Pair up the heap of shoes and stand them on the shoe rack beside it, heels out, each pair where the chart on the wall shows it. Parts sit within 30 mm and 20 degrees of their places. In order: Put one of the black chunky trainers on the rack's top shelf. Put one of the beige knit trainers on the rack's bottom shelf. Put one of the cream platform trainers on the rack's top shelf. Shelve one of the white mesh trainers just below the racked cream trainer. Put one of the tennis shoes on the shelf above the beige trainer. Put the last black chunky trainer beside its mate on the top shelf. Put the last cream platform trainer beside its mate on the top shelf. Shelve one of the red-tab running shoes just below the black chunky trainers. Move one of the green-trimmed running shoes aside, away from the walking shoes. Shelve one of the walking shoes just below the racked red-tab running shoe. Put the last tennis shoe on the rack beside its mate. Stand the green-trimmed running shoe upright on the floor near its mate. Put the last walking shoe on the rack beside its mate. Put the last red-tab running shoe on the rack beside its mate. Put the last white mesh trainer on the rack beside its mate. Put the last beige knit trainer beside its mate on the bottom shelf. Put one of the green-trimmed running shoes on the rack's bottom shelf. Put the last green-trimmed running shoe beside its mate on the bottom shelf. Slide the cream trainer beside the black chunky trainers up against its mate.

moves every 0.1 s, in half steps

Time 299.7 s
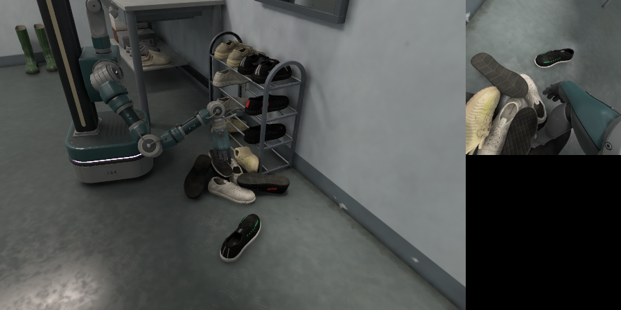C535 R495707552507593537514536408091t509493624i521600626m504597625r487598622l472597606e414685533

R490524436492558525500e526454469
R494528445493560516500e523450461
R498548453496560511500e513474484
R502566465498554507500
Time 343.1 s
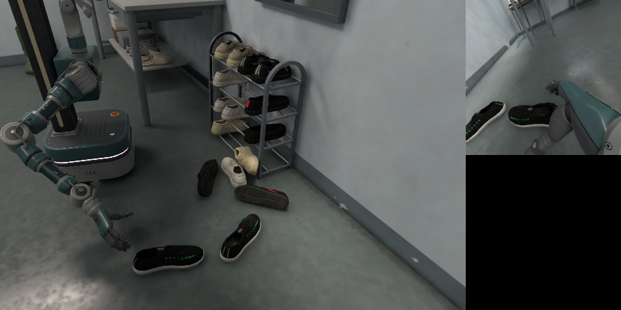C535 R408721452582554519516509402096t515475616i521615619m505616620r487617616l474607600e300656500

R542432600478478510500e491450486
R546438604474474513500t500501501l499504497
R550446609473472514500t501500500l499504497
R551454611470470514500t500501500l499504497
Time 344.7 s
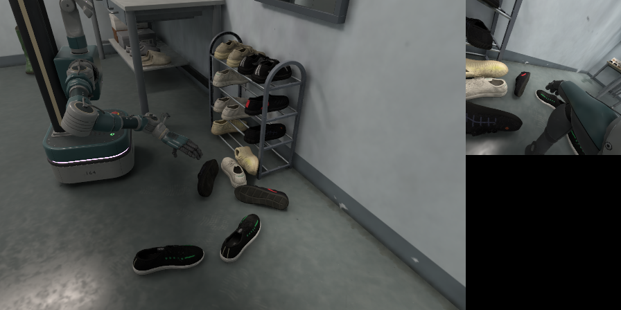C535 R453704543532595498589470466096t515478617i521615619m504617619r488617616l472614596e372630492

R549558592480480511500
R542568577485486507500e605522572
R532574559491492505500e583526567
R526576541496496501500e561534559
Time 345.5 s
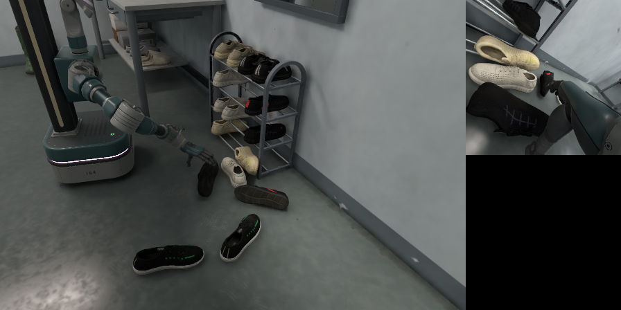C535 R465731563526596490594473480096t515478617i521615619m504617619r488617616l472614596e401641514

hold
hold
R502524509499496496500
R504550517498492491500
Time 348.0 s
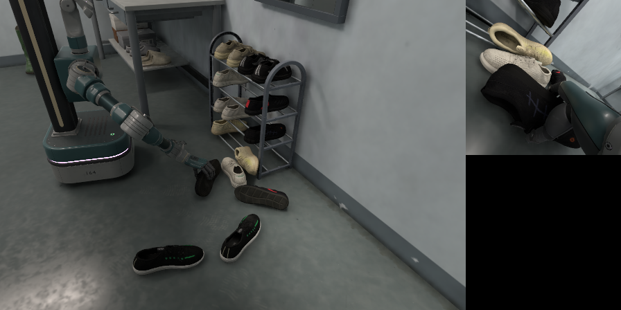C535 R469752565533594489593466486071t520495625i522582626m504580626r488577622l471574611e405655524

Rm500485497r501483496l503504498
R497498503
R498476501r500495500l499502498e502482493
R500450500r500494499l498498500e501466482
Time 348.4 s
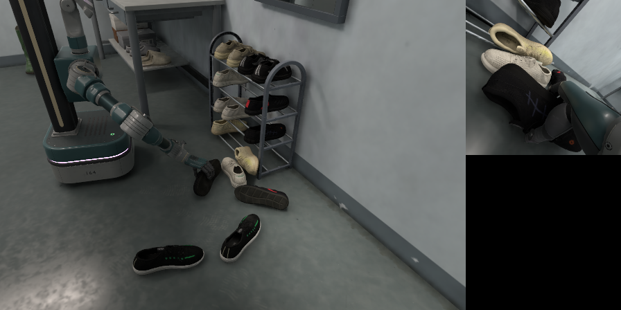C535 R468751566532594490593467486070t523494625i521581626m503578626r487575622l474577609e405654524

R504426499t496542499r500492499e496458473
R499420498t496541499r501490498e490458469
R502410499r502488497e488452466
R502410499t495541499m501487497r502487496e485458469
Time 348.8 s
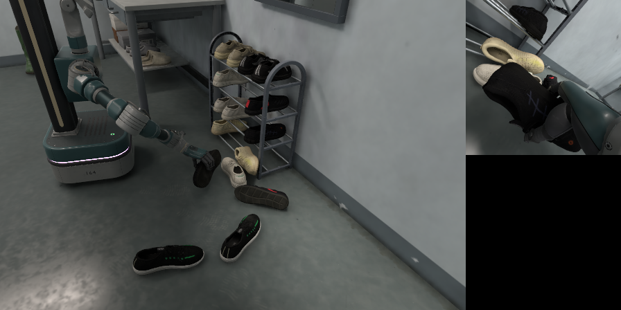C535 R469734566532594490593467485070t523495625i521581626m503578626r487575622l472575609e403644517

R502440499e491474482
R500476500
Rr500498500
Rr500497499
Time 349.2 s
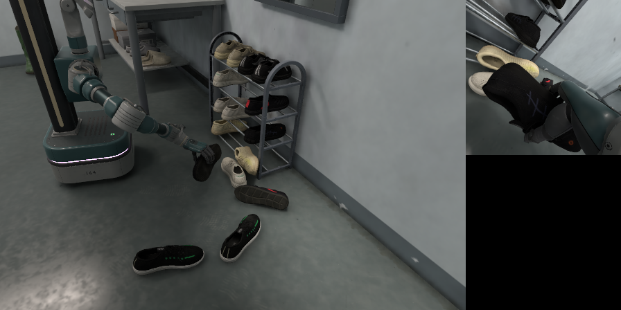C535 R469727566532594490593467485070t522494625i521581625m504578626r487575622l472575609e402641514

R496494498499498498500r501495499
R478480489491492502500t497541499r501492498
R457464478485482507500r502489497
R443452471482476509500t498541499r502487497
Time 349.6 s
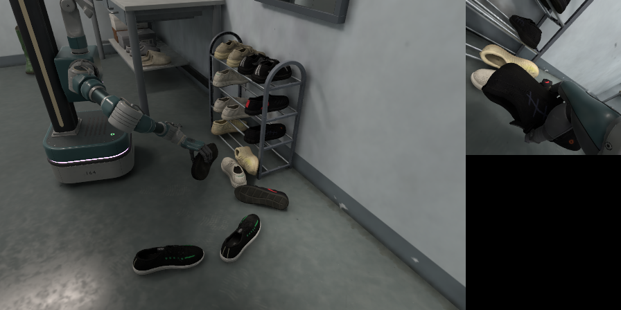C535 R466725564531594488594467490070t521495625i521581625m504579626r487576622l472575609e399638510

R435450468480474511500
R430448464476470512500
R423446459470464514500
R418444456467458516500
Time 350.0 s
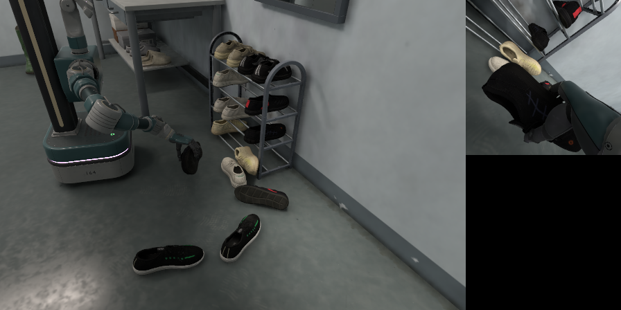C535 R449713556527594477596478519070t523494625i521581625m504578626r488575622l472575609e383631497

R414446457464456519500
R416452460464454519500
R424458464464452519500
R431468466462452520500
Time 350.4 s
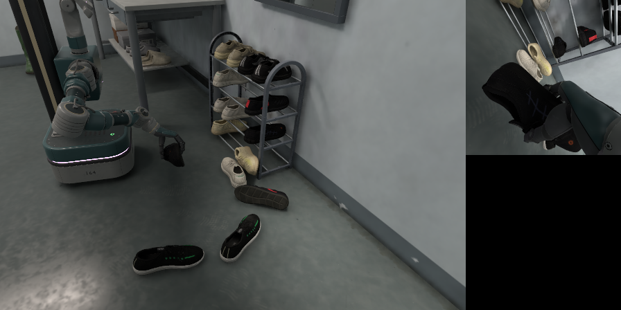C535 R432703547525589462585499553070t523494625i521581625m504578626r488575622l472575609e359630487

R438476471462454520500
R447484476462454520500
R455490480464452519500
R463500483462452520500
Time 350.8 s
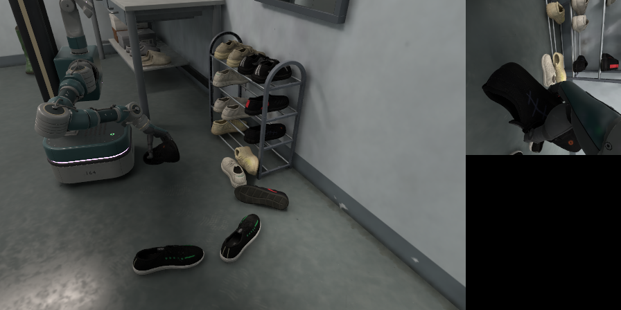C535 R421699541529581448561527575070t523494625i521581625m504578626r488575622l472575609e347629485

R470506485462454520500
R481514492462454520500
R489520496464454519500
R500526500464452519500
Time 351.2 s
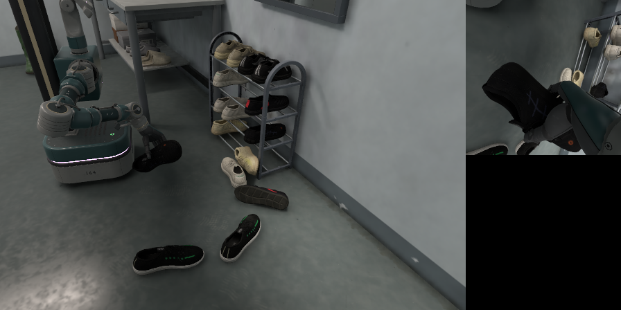C535 R416702539538570439528554579070t523494625i521581625m504578626r488575622l472575609e351628486

R509532505464452519500
R520540512464454519500
R528546516463454517500
R538552521463454517500
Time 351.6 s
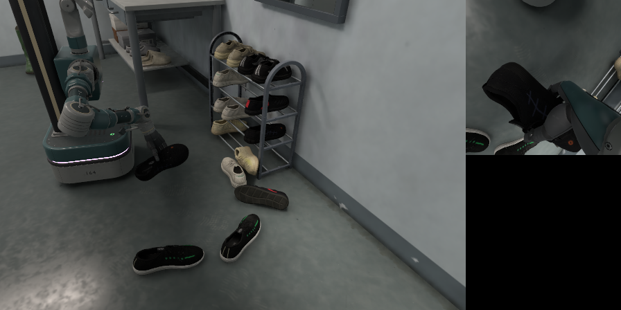C535 R421710540550559437493575565070t523495625i521581625m504578626r488575622l472575609e368630490

R547558526464454519500
R558562530465454518500e608524564
R566562534467456516500
R567558536470462514500
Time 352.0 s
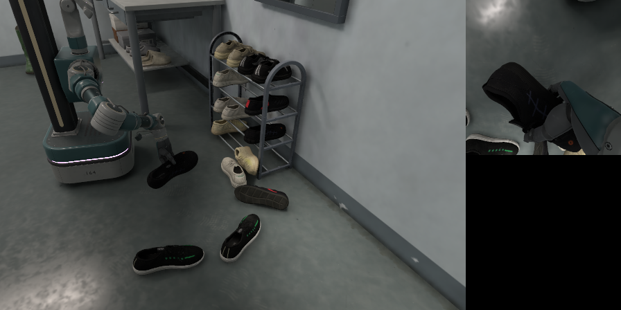C535 R434723546564551442465586537070t523495625i521581625m504578626r488575622l472575609e391636503

R559556535474466513500r499498500
R556550532479470512500r499496500
R553544527482476509500r499494499
R540548521485482507500r500491498
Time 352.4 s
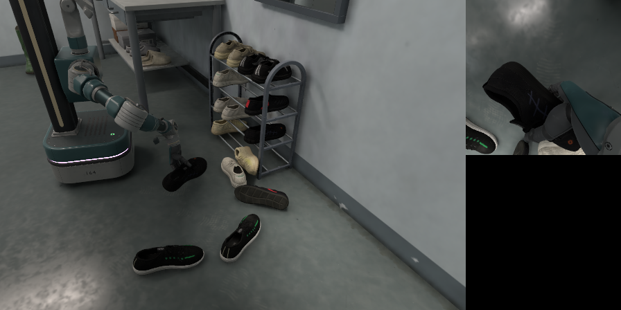C535 R446734553571548448452587513070t522495625i521582625m504579626r487576622l472575609e405642518

R525554515491488505500t497540499r501488497
R512554508497494503500r502486496
R504550505
R500544500
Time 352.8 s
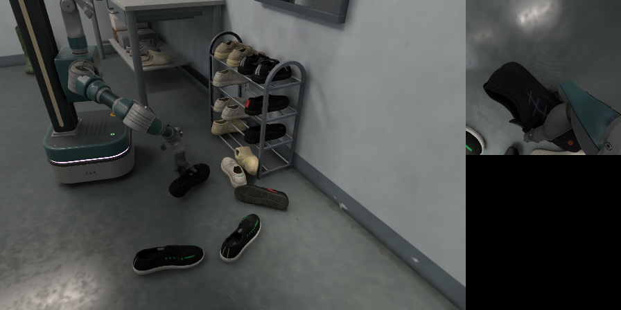C535 R450746555573547450449586507070t523495625i521582625m503579626r487575622l472575609e409648526

R498536501
R500518500
R498504501500498500500
hold
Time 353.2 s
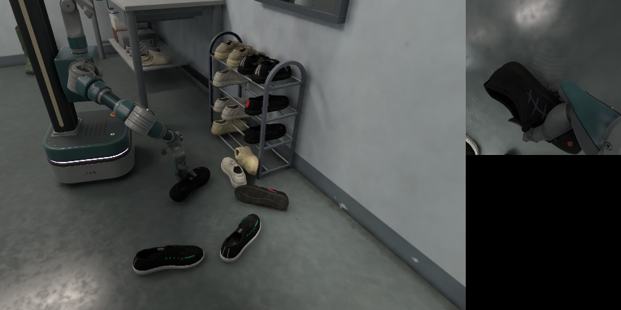C535 R450751555573547450449586507070t525495625i521582625m503578626r487574621l472575609e409651527

hold
Rt498487497i501500500m500499500r501499500
Rt497477491i501500500m500499500r501498501
Rt497476490i499500500
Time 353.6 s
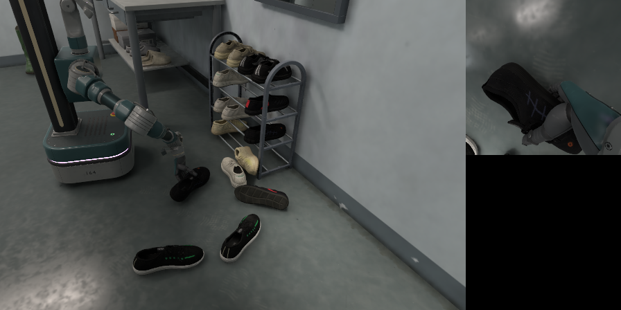C535 R450751555573547451449586506080t524485622i521582625m503578626r488573622l472575609e409651527

R500498500t498481490i499500500m500501500r501498500
Rt500497498m500501500r500499499
Rt501504503
Rt501507504m500499500r499500498
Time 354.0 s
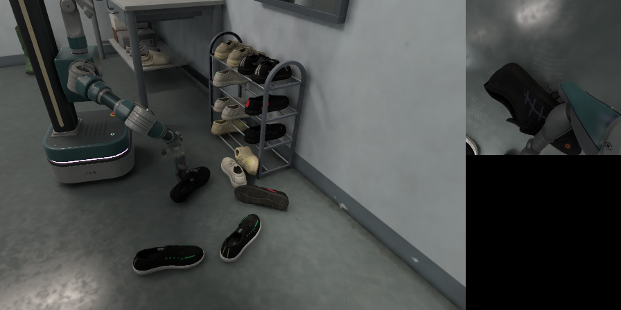C535 R450751555573547451449586506094t523471616i520582625m503579626r488573622l472575609e409651527

Rm500499500r498500498
hold
Rr499500501
Rr501500501
hold
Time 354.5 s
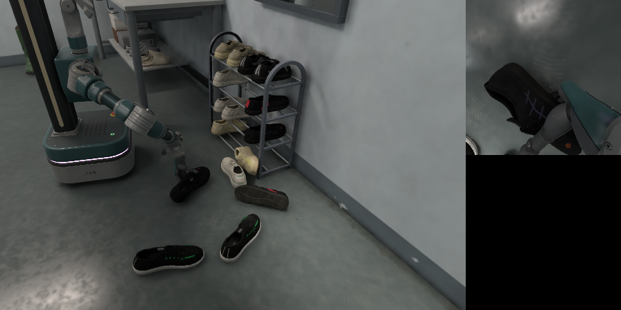C535 R450751555573547451449586506090t523475618i520583625m503578626r487574621l472575609e409651527

R498498501
R485496510r501499501e505496506
R471492521
R462488526
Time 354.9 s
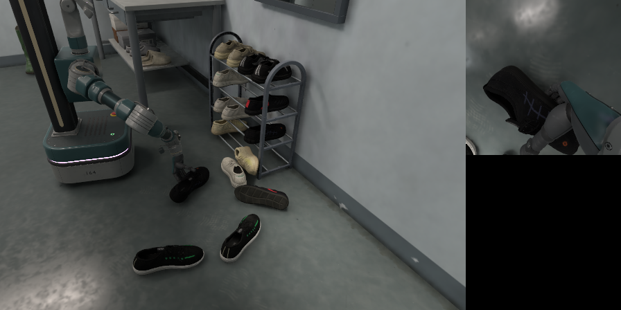C535 R446750558573547451449586506090t523475618i520583625m503578626r488574622l472575609e409651528

R457488527
R453482531r500498499
R451474535r499497498
R451462535503504497500
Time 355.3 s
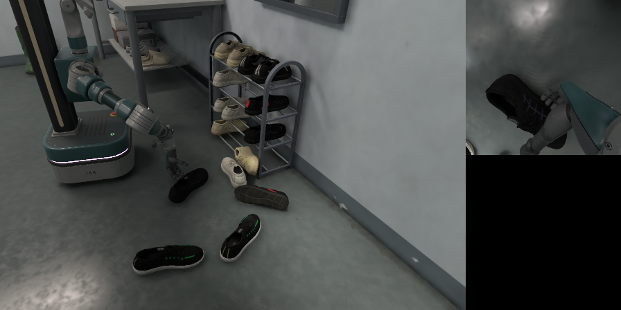C535 R436746564573547451449586507089t523475618i520582625m503578626r487571621l472575609e410651529

R455452534509508498500t499500500r499500500
R464450535523522497500t497500500r500502501
R471454534537534495500r501502501
R474456529545542495500t497500500
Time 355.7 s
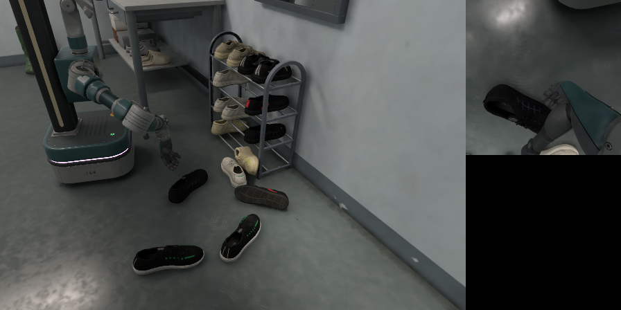C535 R429736571565555448455583532089t520476618i520582625m503578626r487573621l472575609e408648524

R475458526544544498500
R475460520543544499500
R476462514543546499500e463476448
R476464509542546502500e457476447
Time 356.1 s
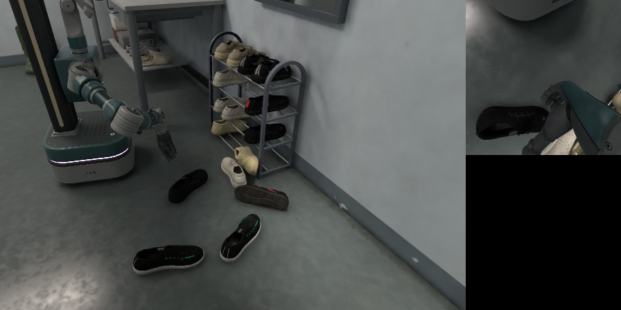C535 R423728576549571450473567569089t519476618i520582625m503578626r488573621l472575609e400645513

R479466506541546503500
R482468499539548504500
R482470494539548504500
R484472490538548505500
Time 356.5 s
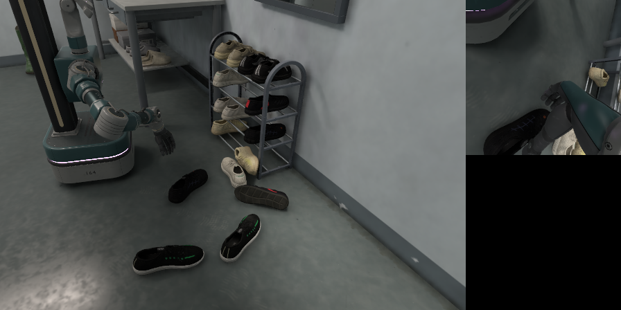C535 R418722576531586459500543590089t519476618i520582625m503578626r488573621l472575609e389641503

R486474486538550508500
R489476480538550508500
R491478476538550508500
R490480472536550509500
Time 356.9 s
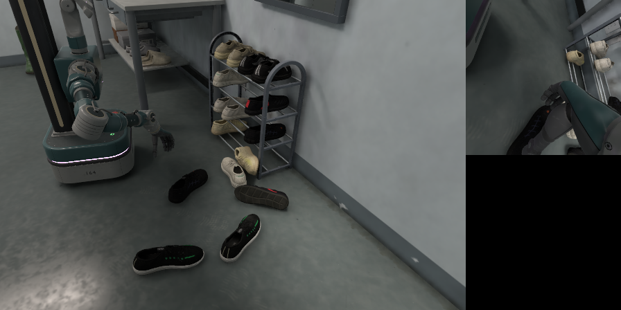C535 R415718572513596476533518593089t519476618i520582625m503578626r488573621l472575609e375635493

R495480468536550509500
R498484463536550509500
R500488459534550511500
R502492455534550511500
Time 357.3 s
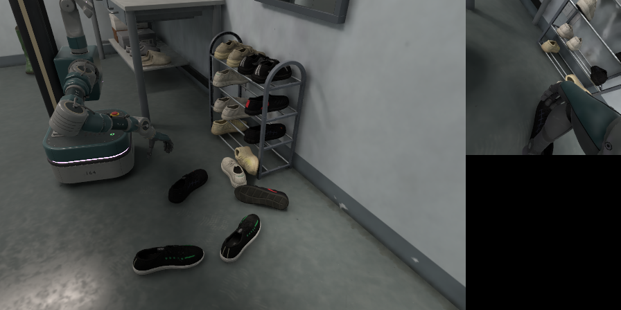C535 R415715566502600497560501580089t519476618i520582625m503578626r488573621l472575609e361628488

R504496451536550509500
R507500445536550509500e444478488
R510502443536548509500e454484494
R513504440537548511500
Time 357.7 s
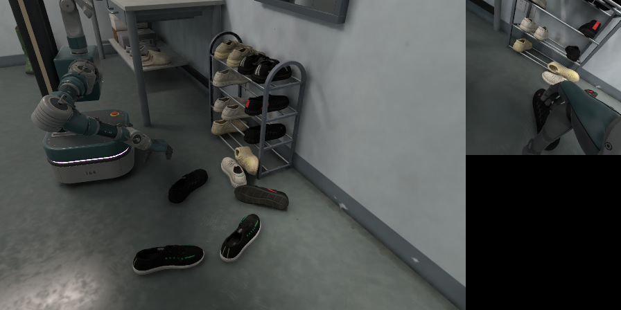C535 R416714554500596527587487547089t519476618i520582625m503578626r488573621l472575609e349623485

R512512436537550511500
R516518433538550508500
R518520434538548505500
R520526432539548507500
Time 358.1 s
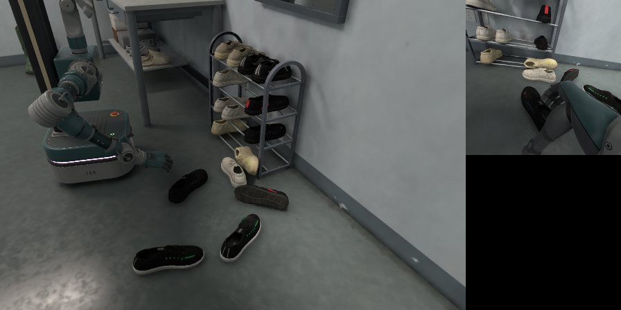C535 R420717541509585552598484510089t519476618i520582625m503578626r488573621l472575609e349619486

R523534430541548506500
R524542431539546504500
R524550434541546503500
R526560443544544500500
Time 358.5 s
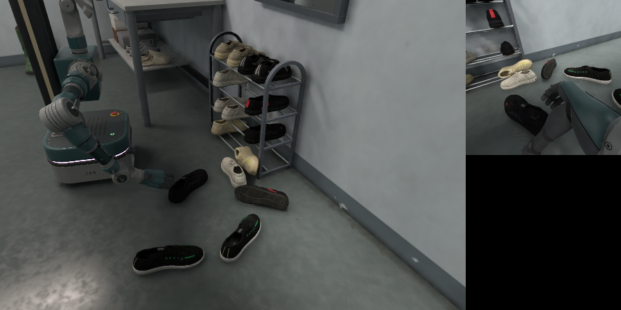C535 R426726527527567569595490472089t519476618i520582625m503578626r488573621l472575609e356625486

R526570453543542499500
R527576470540536499500
R526572487537530498500
R516546497522518498500
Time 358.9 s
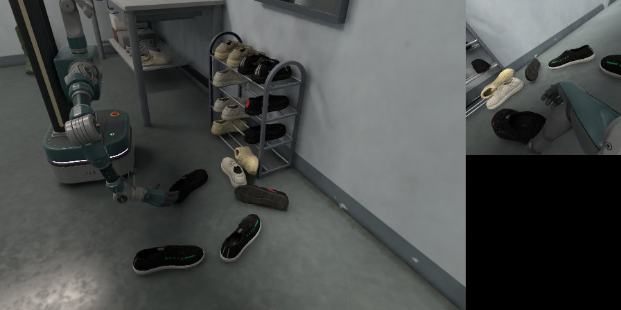C535 R432739521544547577587499451089t519476618i520582625m503578626r488573621l472575609e368642491

R507516502507508499500
hold
hold
hold
hold
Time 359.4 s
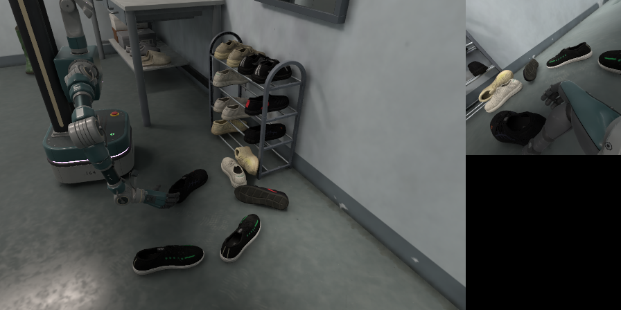C535 R433741521547544577585500448089t519476618i520582625m503578626r488573621l472575609e370645493

R502508524485500504500t496518506i501516500m501522499r500522502l500523496
R506518549472500507500t496513505i501520500m501525500r500527501l499526495
R509522559471498508500t497506502i501521497m500524498r500528498l500523492
R510524554478498508500i500511497m500513498r500517497l501511494
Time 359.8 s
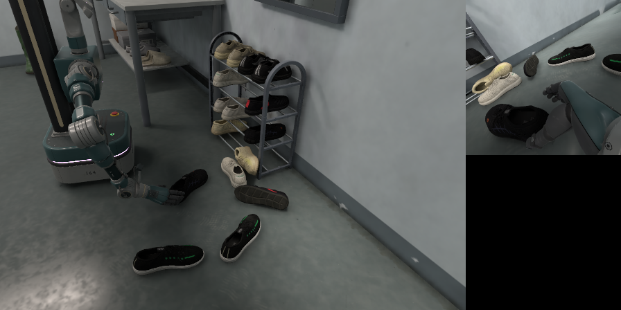C535 R434744527546555570585497448096t516488623i521600626m504600626r488596623l471599605e370645493

R511526548487500506500
R513526541t500499500m500502499
R515526537
R515524531l499504498
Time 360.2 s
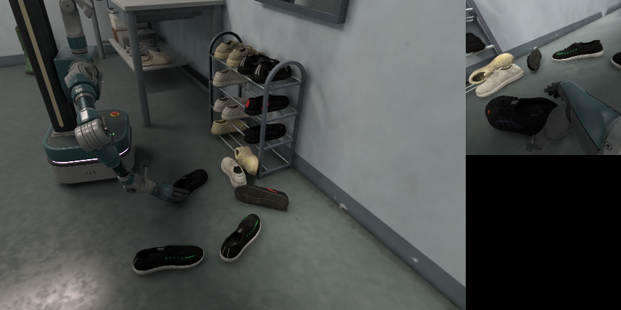C535 R437750538543562566585496448096t515485622i521607623m504608624r488609621l473603603e374650496

R509516518
R503504507
hold
R500498500
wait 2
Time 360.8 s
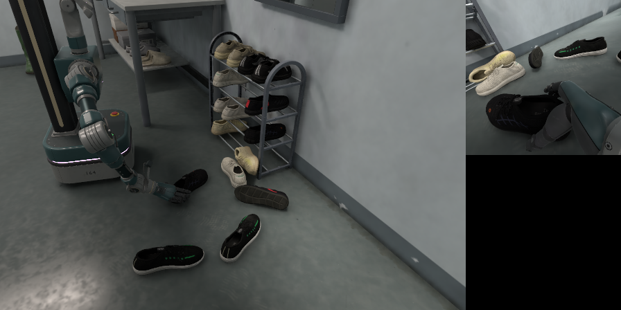C535 R438753540543562566585496448096t515485622i521607623m504608624r488609621l472606601e376653497

hold
R499500498
hold
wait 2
Rt503521502i500490502m500484501r500490502l500490506
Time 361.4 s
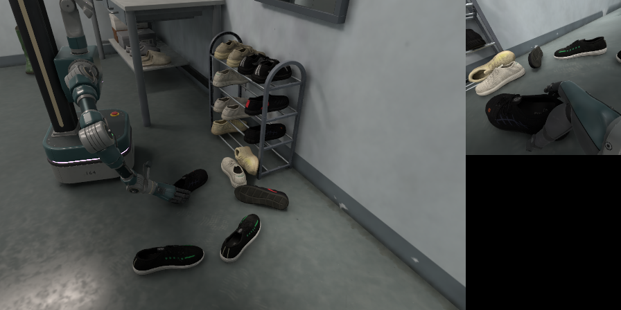C535 R438753540543562566585496448096t515485622i521607623m504608624r488609621l472606601e375653497

Rt504531504i500481504m500481501r499481504l498486507
Rt504531502i501481503m499483501r498481503l496484507
Rt503524499i501481501m500486501r499481501l496491503
Rt504532497i500481500m499487501r500481500l494496501
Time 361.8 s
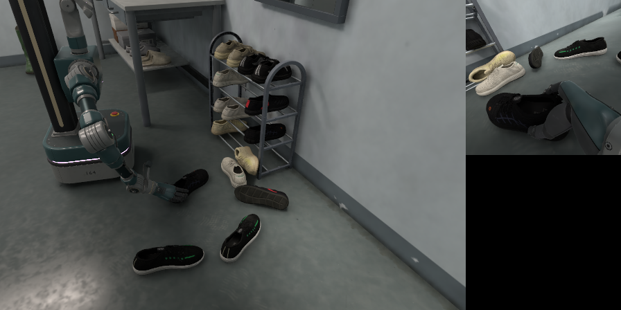C535 R438753540543562566585495448068t520506626i522588627m504589626r486590624l469586610e375653497

Rt503538496i500481499m500486500r501481499l494500500
R498500501500500500500i500481499m500484499r501481499
Rm500483498r501482498l497501500
Rm500485498r502482498
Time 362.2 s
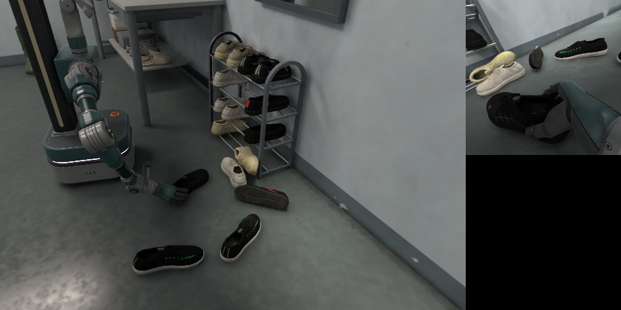C535 R438753540543562566586494449066t524504626i522585627m503585627r485585625l464586610e376653497

Rt498541495i500484499r502482498
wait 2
R500480500
R500460500
R504446499
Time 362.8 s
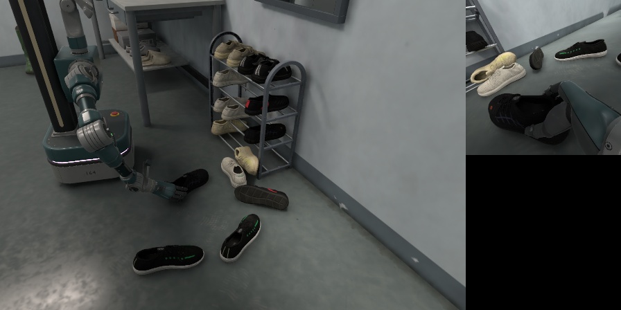C535 R438749540543562566586495449066t525503626i522584627m503584627r485583625l463585611e374650496

R503442500
R503436500
R502436499
R502458499
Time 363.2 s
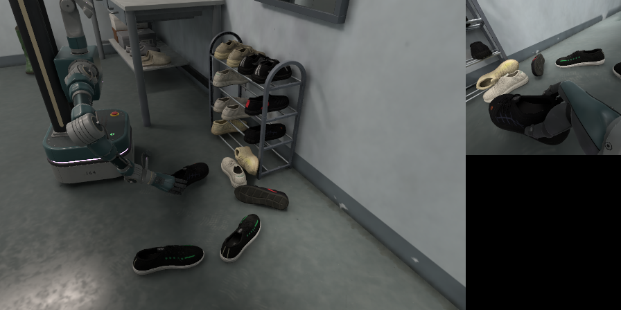C535 R438737540543562565585495448066t525503626i522584627m503584627r485583625l463585611e369641491

R501482502
hold
hold
hold
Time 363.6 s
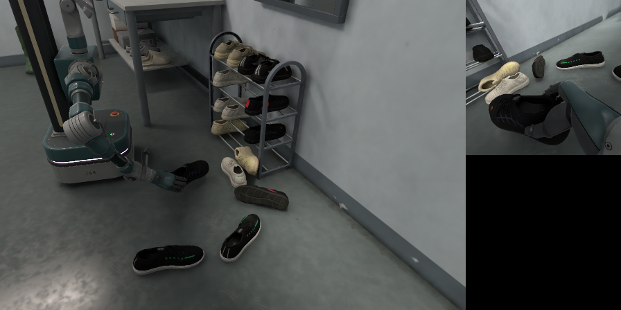C535 R438735540543562565585495448066t526503626i522584627m503584627r485583625l463585611e368640491

hold
R500464510
R502432524502502499500
R507416543502506496500
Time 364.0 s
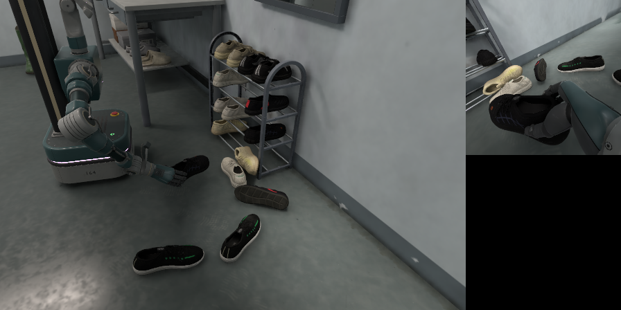C535 R439727543544562565585495447066t526503626i522584627m503584627r485583625l463585611e366636490

R509422559502512496500
R513426570503518495500
R513430577505522493500
R515438583505524493500
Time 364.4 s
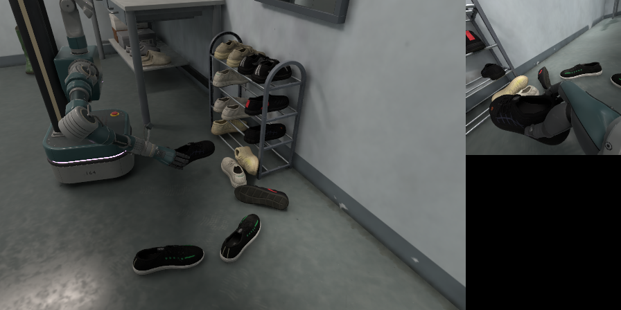C535 R441712558554559559576494436066t526503626i522584627m503584627r485583625l463585611e366635490

R518444586505526493500e561540531
R522450588507526492500
R524456586507526492500
R524470574505522493500
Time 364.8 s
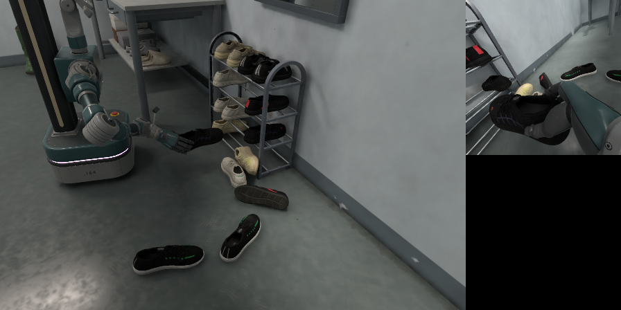C535 R446703575567555550563494422066t526503626i522584627m503584627r485583624l463585611e381645498

R523478561503516495500e538568547
R524484552502512496500e505588537
R526492548503510497500e497590541
R539500551503508497500e507578551
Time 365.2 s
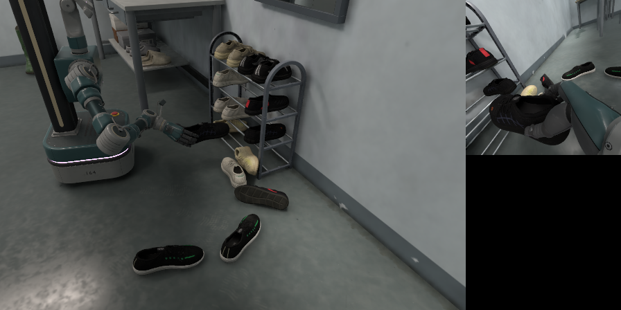C535 R453701586572554544556494417066t526503626i522584627m503584627r485583625l463585611e386661507

R541504547e511560548
R523504525e504532527
hold
hold
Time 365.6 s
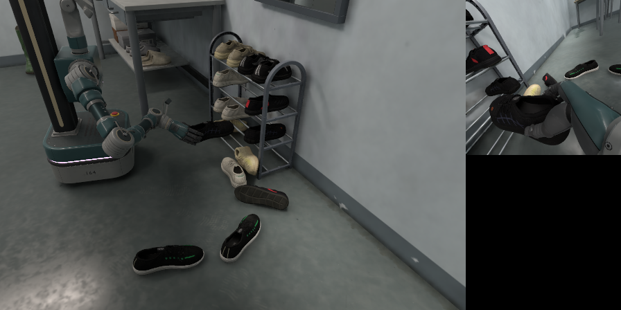C535 R457702591572554544555494417066t526503626i522584627m503584627r485583625l463585611e387669514

R498496501
hold
hold
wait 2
R531498519499502496500
